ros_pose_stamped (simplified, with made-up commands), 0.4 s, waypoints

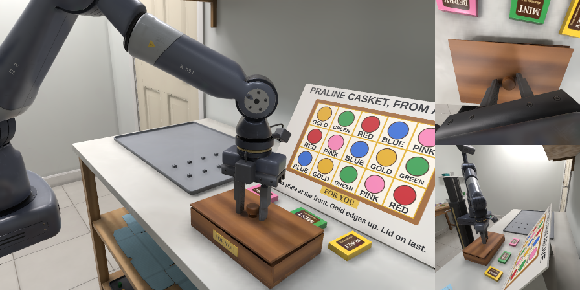R 419 -423 68, 0 -1 -100, 26 -96 1, 39. Base. Camera 9 -754 393, 65 68 -34, 72 -69 1
pose: {position: {x: 0.4186, y: -0.4230, z: 0.0684}, orientation: {x: 0.991, y: 0.132, z: -0.001, w: 0.004}}
gripper: {position: 0.0393}
base: {forward: 0.0000, left: 0.0000, turn_left: 0.000}

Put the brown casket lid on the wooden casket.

pose: {position: {x: 0.4181, y: -0.4243, z: 0.1259}, orientation: {x: 0.991, y: 0.132, z: -0.001, w: 0.002}}
gripper: {position: 0.0444}
base: {forward: 0.0001, left: 0.0000, turn_left: 0.000}
